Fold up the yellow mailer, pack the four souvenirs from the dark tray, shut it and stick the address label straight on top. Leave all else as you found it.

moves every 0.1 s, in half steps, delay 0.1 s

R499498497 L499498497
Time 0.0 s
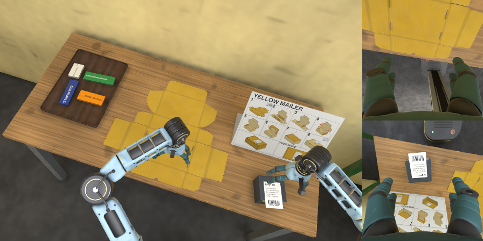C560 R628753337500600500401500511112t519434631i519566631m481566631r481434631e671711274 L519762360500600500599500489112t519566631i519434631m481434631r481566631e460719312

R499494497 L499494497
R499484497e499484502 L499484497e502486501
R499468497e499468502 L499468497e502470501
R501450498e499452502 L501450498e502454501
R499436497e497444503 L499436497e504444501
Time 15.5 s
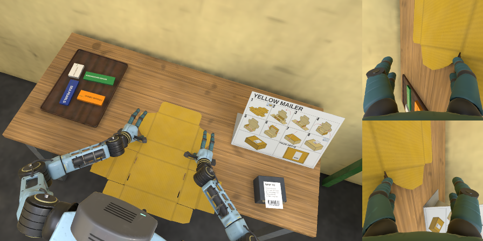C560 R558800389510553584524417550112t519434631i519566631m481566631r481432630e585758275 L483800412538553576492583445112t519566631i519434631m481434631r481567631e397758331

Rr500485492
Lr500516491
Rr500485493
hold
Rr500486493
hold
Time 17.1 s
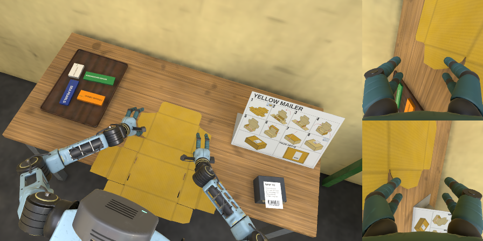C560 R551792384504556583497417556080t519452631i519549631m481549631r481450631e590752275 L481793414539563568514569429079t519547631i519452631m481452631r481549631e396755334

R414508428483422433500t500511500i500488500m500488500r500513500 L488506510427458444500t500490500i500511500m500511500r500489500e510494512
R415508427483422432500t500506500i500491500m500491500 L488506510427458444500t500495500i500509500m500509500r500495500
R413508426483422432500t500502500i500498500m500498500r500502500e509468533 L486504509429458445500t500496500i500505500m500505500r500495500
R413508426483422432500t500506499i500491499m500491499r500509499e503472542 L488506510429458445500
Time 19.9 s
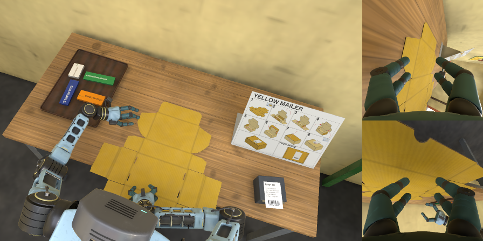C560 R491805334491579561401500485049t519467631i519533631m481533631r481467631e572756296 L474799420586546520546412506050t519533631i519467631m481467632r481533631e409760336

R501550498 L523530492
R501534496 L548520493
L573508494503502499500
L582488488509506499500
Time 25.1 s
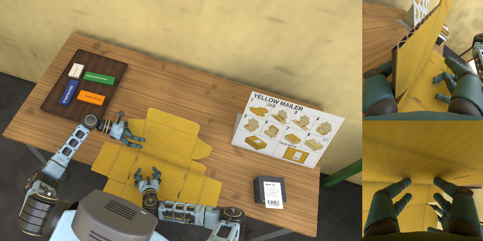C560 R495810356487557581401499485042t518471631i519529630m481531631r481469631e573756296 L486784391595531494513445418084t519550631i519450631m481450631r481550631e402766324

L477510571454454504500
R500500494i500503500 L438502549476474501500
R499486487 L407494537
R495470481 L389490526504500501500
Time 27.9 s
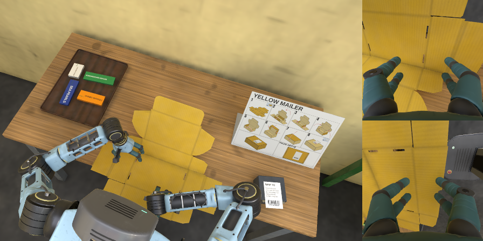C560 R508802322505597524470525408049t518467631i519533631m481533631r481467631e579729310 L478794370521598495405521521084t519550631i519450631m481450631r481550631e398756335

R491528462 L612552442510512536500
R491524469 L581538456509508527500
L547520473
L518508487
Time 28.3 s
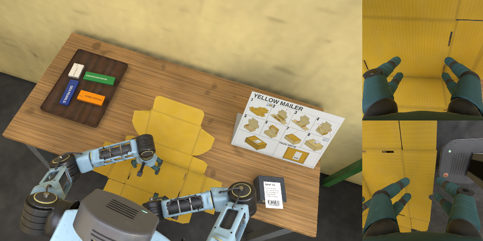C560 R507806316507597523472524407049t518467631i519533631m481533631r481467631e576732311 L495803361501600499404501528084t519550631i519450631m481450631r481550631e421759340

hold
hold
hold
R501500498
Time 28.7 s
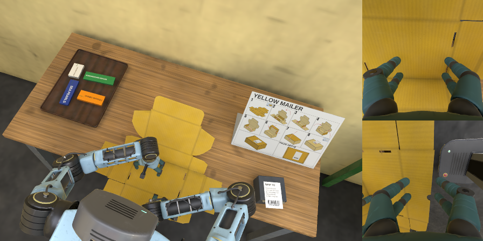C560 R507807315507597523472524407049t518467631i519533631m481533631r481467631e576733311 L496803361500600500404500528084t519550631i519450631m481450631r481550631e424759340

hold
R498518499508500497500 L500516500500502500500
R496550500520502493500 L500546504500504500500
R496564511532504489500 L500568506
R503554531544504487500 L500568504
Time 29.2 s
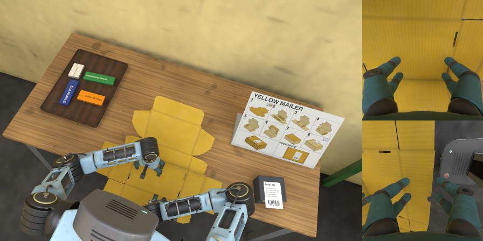C560 R507809316508596527472528408049t518467631i519533631m481533631r481467631e574734311 L497806361500600500404500529084t519550631i519450631m481450631r481550631e424760339

R510516542542502486500 L499550502
R512472541534500489500
R511438538
R514418542511500498500i500498499
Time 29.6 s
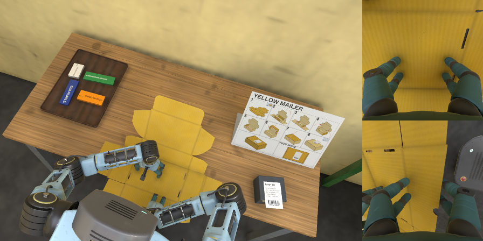C560 R508814321515587546474549417051t518467631i519535632m481535631r481467631e569739312 L497814362500600501405500530084t518550631i519450631m481450631r481551631e424761338

R517418556502500501500i500495499m500495500 Li500500501r500499500
R521428572495500502500i500493499m500493500 Lr500498500
R527448587486502503500m500492500 L497514497t500498501i500501501m500500501
R531472598481502505500i500493500m500492500 Lr500497500
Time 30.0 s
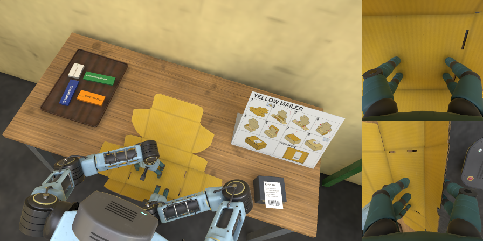C560 R510802329515586549474551418053t518467631i519537631m481538631r481467631e573731313 L497814362500600500405500530086t518551631i519449631m481450631r481552631e424761338

R531496598480502507500i500492500m500491500
R530518591482500508500i500492500m500491499
R525524569487500506500m500491499 Li500502501r500500501
R516518542 Lm500501501
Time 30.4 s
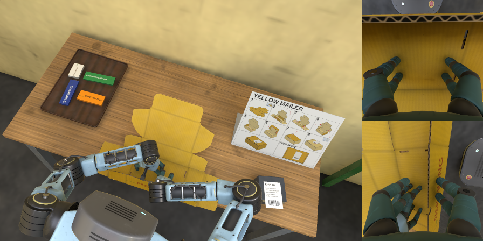C560 R514800343513591538472540413049t518467631i519533631m481534631r481467631e578724311 L497814362500600500405500530086t518551631i519449631m481450631r481549631e424761338

Lt501498500r500501500
hold
Lt501497500m500501500
hold
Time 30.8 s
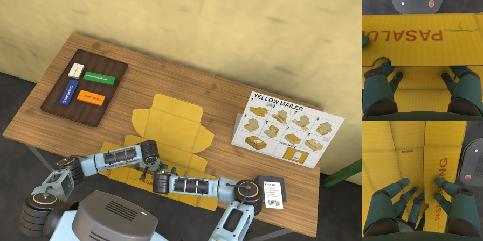C560 R516802348511593535472537411048t518467631i519532631m481533631r481467631e579724311 L497814362500600501405500530085t519551631i519449631m481450631r481549631e424761338

hold
Ri500497500 Li500503500
Ri500498500
hold
Lt500497501r500502501
hold
R500498500i500499499m500494500 Lt500496501i500503501
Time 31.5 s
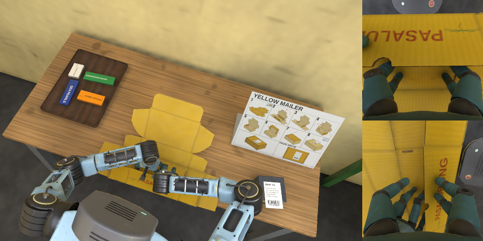C560 R516802348511593535472537412048t518467631i519532631m481533631r481467631e579724311 L497814362500600501405500530085t519551631i519449631m481450631r481550631e424761338

R492486477507500498500e499494502
R484474453512500496500e493492506 Li500503501m500501500
R476474433517500494500i500501500
R475482426517500494500m500497500
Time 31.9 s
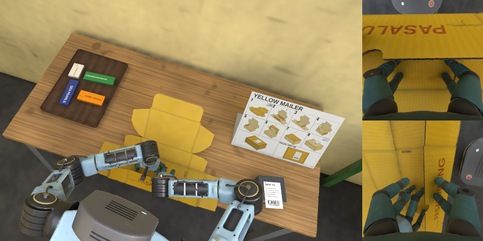C560 R515800344512591539472541413047t518467631i519531630m481530631r481467631e579724311 L497814362500600501405500530085t519550631i519450631m481450631r481550631e424761338

R475494431517500494500i500502501m500499500 Lr500502500
R478504436515500495500 Lt500496501
R483512438510500495500m500502500
R489516438508500497500m500504500 Li500504501
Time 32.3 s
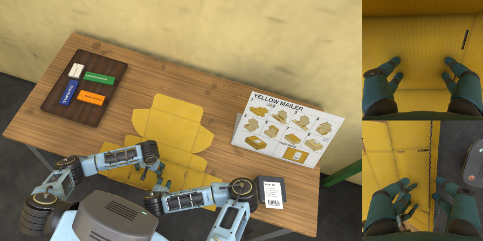C560 R511799333515587548474550417049t518467631i519533631m481529631r481467631e576726313 L497814362500600501405500530085t519550631i519450631m481450631r481550631e424761338

R494512455
R497506473m500503500
hold
Lt500496500
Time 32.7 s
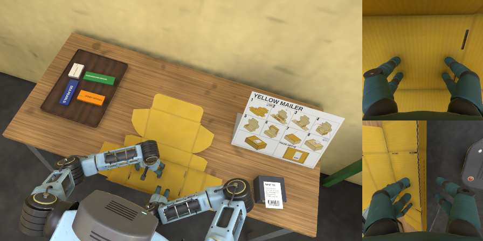C560 R511800326516585550474553419049t518467631i519533631m481532631r481467631e573730314 L497814362500600500405500530085t519550631i519450631m481450631r481550631e425761338

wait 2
Lm500501501r500502499
hold
R497502501
Lr500501500
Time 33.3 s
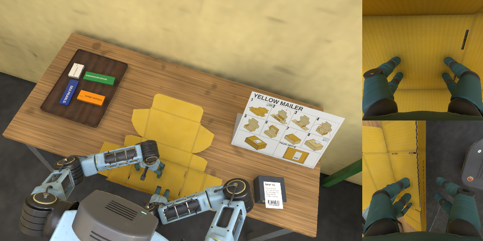C560 R511800326516585550474552419049t518467631i519533631m481532631r481467631e573730314 L497814362500600500405500530084t519549631i519449631m481450631r481551631e424761338

Lr500499501
hold
R500500500 Lt500498501
Li500505501
Lr500498500
R502502494496510509500t500512500i500488500m500488500r500512500
R507504481487524527500 Lt500498501
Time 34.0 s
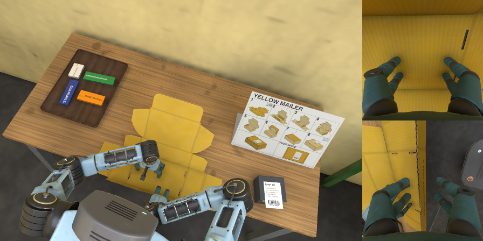C560 R511801326516585550474552419049t518467631i519533631m481532631r481467631e573730314 L497814362500600500405500530083t519549631i519450631m481450631r481551631e424761338

R513506466478542547500t500512500i500488500m500488500r500512500 Lt500499501r500498500
R520510454471556564500t500513500i500487500m500487500r500512500
R523512445462566571500t500501500i500491500m500492500 Lr500499500
R525514441451572573500t500506497i500490496m500490496r500509497 Lm500501500r500501500
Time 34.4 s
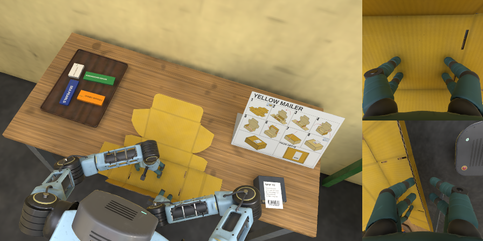C560 R512802321506592539450536421023t518481632i519520631m481520631r481480631e582732306 L497814362500600500405500530083t519549631i519450631m481450631r481550631e425761338

R525514439445572577500t501515492i500478488m500476487r500522489 Lr500501500
R527514440448570585500t501525487i500471481m500466479r500528482
R536514441461574586500t501520491i500476486m500474485r500524486 L494516498500502500500t500499500
R551516445473578575500t500514494i500482490r500520488
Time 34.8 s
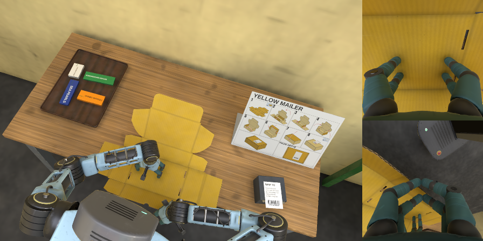C560 R516805311476596514417487445000t519492626i519503625m481505626r481494626e599730283 L497814362500600500405500530083t519550631i519450631m481451631r481550631e425761338

R557518453481570555500t500495505i500509507m500507506r500494506
R541512471490546532500t500494504i500508505m500507504r500493504
Rt500506498i500490496m500489496r500512496 Li500504500
Rt500500501i500501501m500500501r500501500
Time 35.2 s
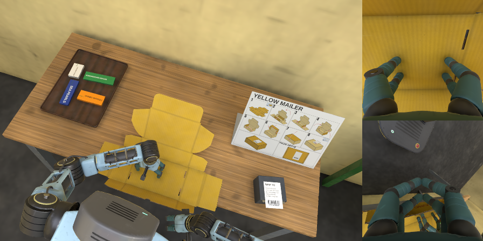C560 R523807303449584517414452483001t519490630i519507629m481508629r481492629e606724256 L497814362500600500405500530083t519550631i519450631m481451631r481550631e424761338

Rt500509496i500487494m500487494r500513494 Lm500499500
Rt500497502i500507503m500506502r500495502
Ri500507503m500505502r500495502 L498500499500500500500
hold
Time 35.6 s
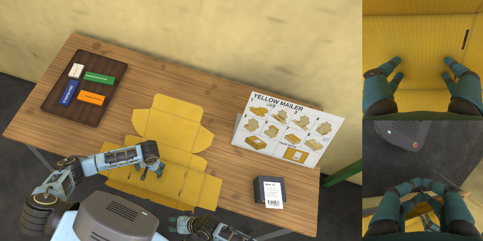C560 R524807303448583518415450486000t519492629i519504628m481506629r481494629e606723254 L497814362500600500405500530083t519550631i519450631m481450631r481550631e424761338

Li500503501
hold
L498500499
R504500495499504504500 L498502499
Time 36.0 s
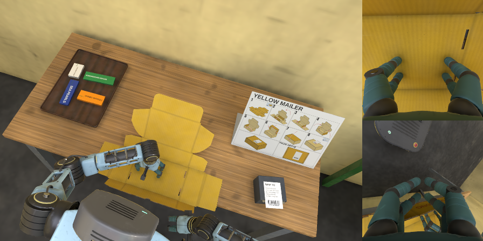C560 R524807303448583518415450486006t519489631i519511631m481511631r481489631e606723254 L497814362500600500405500530081t519549631i519452631m481450631r481550631e424761338

R520504486492512510500 L496504499t499500500i500501500
R538510478487522518500 L495508496i500500501
R551512474482530525500 L494510493t500501500i500499500
R558514473480534529500 L494514493500502500500t500501500
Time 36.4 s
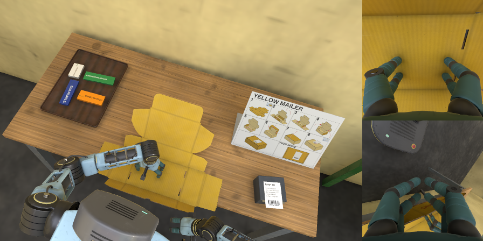C560 R528808301444581518417444494006t519489631i519511631m481511631r481489631e606722251 L497814362500600500405500530081t518549631i519452631m481450631r481550631e424761338

R568518473479538533500 L494514493
R569518475479536533500
R549512484484528524500 Li500499500
R524504494
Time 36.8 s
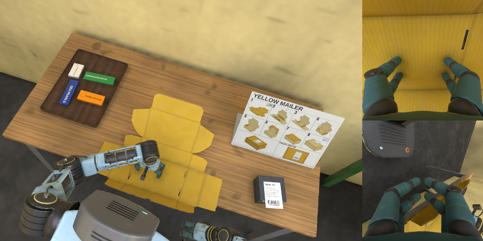C560 R538810296434573520429431517007t519489631i519511631m481511631r481489631e605717241 L497814362500600500405500531082t518549631i519451631m481450631r481550631e424761338

Lt501502500i500499500r500499500
hold
Li500498500m500501500
R498500499
R500522511501498498500
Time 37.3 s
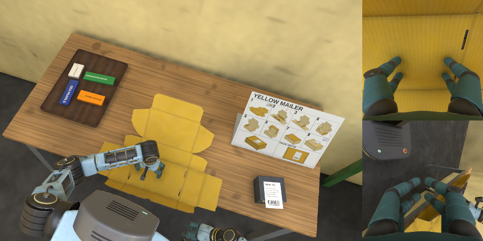C560 R540811296433571522433429522007t519489631i519511631m481511631r481489631e605716240 L497814362500600500405500531082t518549631i519451631m481449631r481550631e424761338

R500550528501494498500
R509546549 Lt501503500
R524516565499496497500
R532474579498498493500
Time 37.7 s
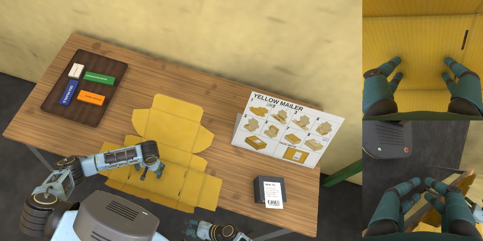C560 R541817301432571520432429520007t519489631i519511631m481511631r481489631e606720246 L497814362500600500405500531083t518550631i519451631m481450631r481550631e424761338

R533446588496500488500
R515434594495500479500 Li500498500
R492432598493500474500e506486556 Lm500502500
R470438602492500471500e505490583
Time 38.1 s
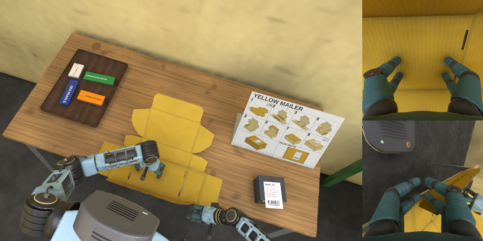C560 R546809315437576518427435521007t519489631i519511631m481511631r481489631e607720251 L497814362500600500405500531083t519550631i519451631m481450631r481550631e424761338

R453448606492500471500 Li500497501
R440464606492502471500m500502501
R431476602493502474500 Lm500501501r500499501
R414494578492502471500 Lt501502500
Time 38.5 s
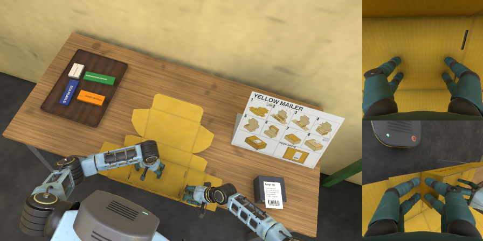C560 R539802332450586514418448524007t519489631i519511631m481510631r481489631e606719267 L497814362500600500405500531084t519550631i519450631m481451631r481550631e424761338

R399510547491502469500 Lm500499500
R396526509491500467500
R408534484491500467500i500503501m500499500
R437530476495500474500e452510574 Lt499497500i500504500m500505500r500495500
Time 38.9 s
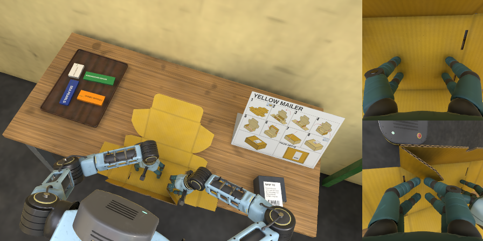C560 R524804339466594509410465526005t519489631i519510630m481512631r481489631e599721289 L497814362500600500405500531086t520552631i519450632m481450631r481549631e424761338

R464518482i500503501 Lt499492501i500510501m500511501r500489501
Lt499490501i500515501m500515501r500485501
Lt499492501i500512501m500510501r500489501
Lt500495500i500508500m500505500r500494500
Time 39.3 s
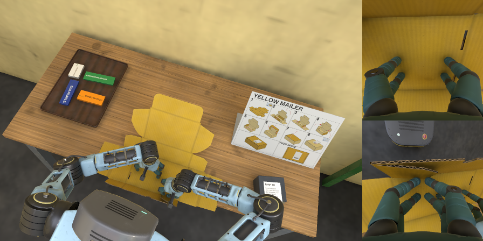C560 R518807336475596508407473526007t519489631i519512631m481511631r481489631e593722298 L497814361500600500405500531079t519548631i519452632m481456632r481546632e424761338

Lt500499500i500503500m500499500r500498500
Li500501500m500498500r500500501
Lt500501500m500497500r500501500
Ri500499500 Li500499500r500502500
Lm500496500
R507496505501502503500 Lt500502500m500495500r500503500
R533482515503500514500 Li500498500
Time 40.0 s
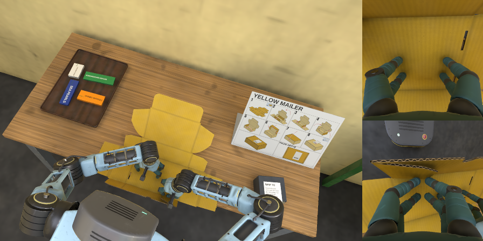C560 R518807336474596508407473527007t519489631i519512631m481511631r481489631e593722298 L497814361500600500405500531077t518547631i519454631m481457631r481545631e424761338

R566468519507500526500
R595466504511500534500
R614468482512500537500 Lr500504500
R623470464510500530500
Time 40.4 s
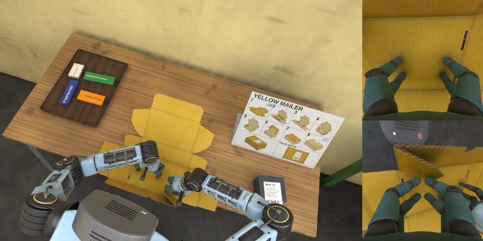C560 R526803338464593510411462526007t519489631i519511631m481511631r481489631e599720288 L497814361500600500405500531077t518547631i519453631m481456631r481545631e424761338

R631472467512500526500 Lm500495500
R632486501516502525500
R634502543522504528500
R627518583526506523500e497514507
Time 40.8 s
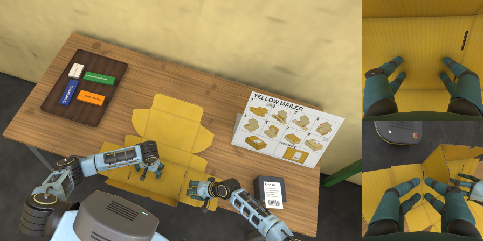C560 R546798334449584516419446523006t519489631i519511631m481511631r481489631e607718265 L497814361500600500405500531078t518547631i519454631m481456631r481545631e424761338

R615524608525506514500
R594530624519506507500
R571532632514504503500
R551534635
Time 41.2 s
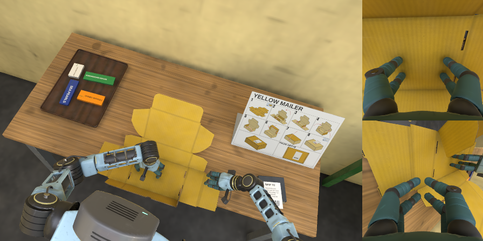C560 R566801350440575528426435518006t519489631i519511631m481511631r481489631e606722269 L497814361500600500405500531078t518547631i519454631m481455631r481546631e424761338

R537534632
R525530619
R517526594
R507516560
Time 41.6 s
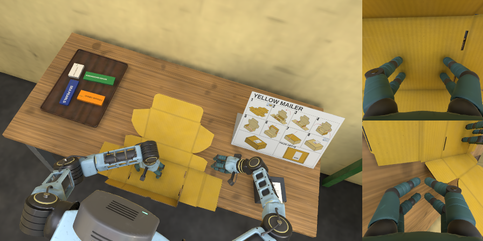C560 R574807371439573530427433516006t519489631i519511631m481511631r481489631e597730288 L497814361500600500405500531078t518547631i519454631m481455631r481546631e424761338

hold
hold
hold
hold
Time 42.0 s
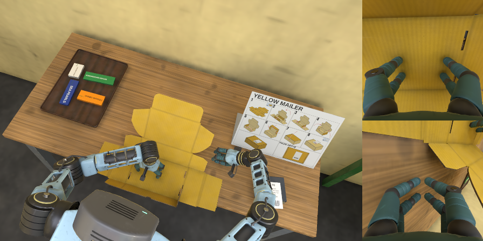C560 R575809379440574531427434516006t519489631i519511631m481511631r481489631e591734296 L497814361500600500405500531078t518547631i519454631m481455631r481546631e424761338

hold
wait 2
R496498500
hold
hold
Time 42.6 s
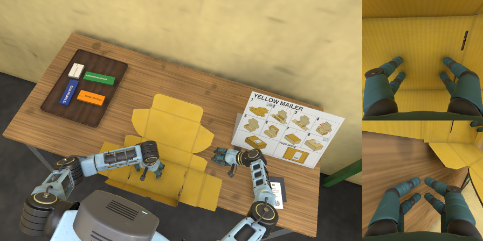C560 R574809379440574531427434516006t519489631i519511631m481511631r481489631e591734296 L497814361500600500405500531078t518547631i519454631m481455631r481546631e424761338

hold
R466504511494500504500e484500524
R439508515488498510500e467510537
R427504495484492513500e477512526
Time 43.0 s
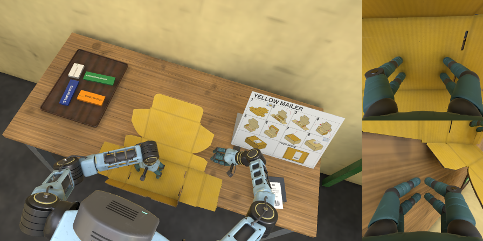C560 R572809380439574530427433517006t519489631i519511631m481511631r481489631e590734296 L497814361500600500405500531078t518547631i519454631m481455631r481546631e424761338

R438496466482490514500e500506494
R452486435486490508500e538488457
R461480418491494501500e557472434
R456480413493496491500
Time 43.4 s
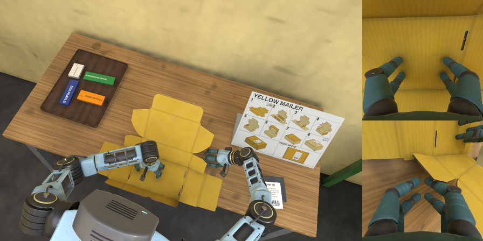C560 R563809374434572520431431520006t519489631i519511631m481511631r481489631e590734297 L497814361500600500405500531078t518547631i519453631m481455631r481546631e424761338

R444484412492498482500
R422480419491498473500i500501500
R401474428489500466500
R385472441489500466500e505442515
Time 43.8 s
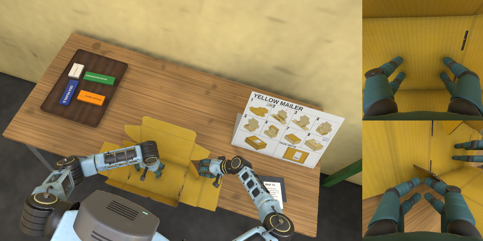C560 R554806360443580517423440522006t519489631i519511631m481511631r481489631e599727286 L497814361500600500405500531078t518547631i519454631m481455631r481546631e424761338

R376474459491500469500e487448546
R380488501489498468500i500502500e458460587
R392502542489498466500i500501500m500502500e426476620
R417520571488500465500
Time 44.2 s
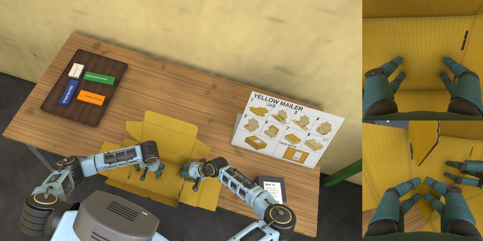C560 R535803355459590512413457525007t519489631i519512631m481510631r481489631e598718291 L497814361500600500405500531078t518547631i519454631m481455631r481546631e424761338

R442528578491500469500
R468524556493502478500
Rm500502500
R494504510
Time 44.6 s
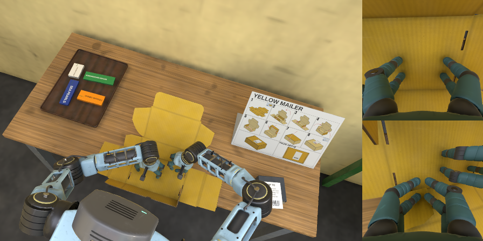C560 R526807365474596507407473527007t519489631i519512631m481511631r481489631e584718308 L497814361500600500405500531078t518547631i519453631m481455631r481546631e424761338

R499500504501500498500m500502500
R499500502m500502501
R501498496502500501500
R511486470504500512500
